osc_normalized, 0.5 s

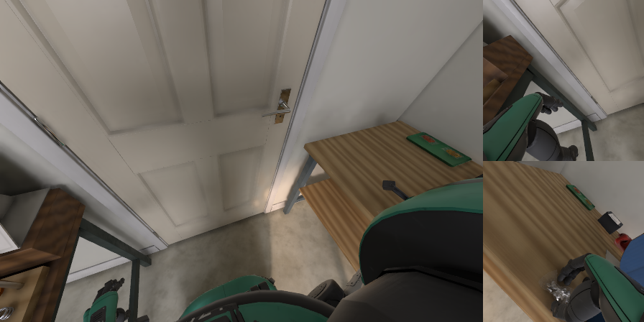R 144 -612 798, 0 1 -100, 20 -98 -1, 34, tips 15 22 124, 24 70 125, 6 71 125, -10 40 66, -21 39 59. L 254 292 646, 17 5 -98, -95 -26 -18, 77, tips 15 -13 124, 21 -106 124, 4 -106 126, -13 -107 121, -21 -38 54. Base. Head -20 42. Camera 117 -29 1330, 63 -25 -74, -34 -94 3

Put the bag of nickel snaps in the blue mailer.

[0.000, 0.000, 0.000, 0.000, 0.000, 0.000, 0.59, 0.001, 0.037, 0.000, 0.000, -0.040, 0.000, 0.000, -0.040, 0.000, 0.000, 0.000, 0.000, 0.000, 0.000, 0.000, 0.000, 0.000, 0.000, 0.000, 0.000, 0.000, -0.61, 0.000, 0.000, 0.000, 0.000, 0.000, 0.000, 0.000, 0.000, 0.000, 0.000, 0.000, 0.000, 0.000, 0.000, 0.000, 0.000, 0.000, 0.000, 0.000, 0.000]
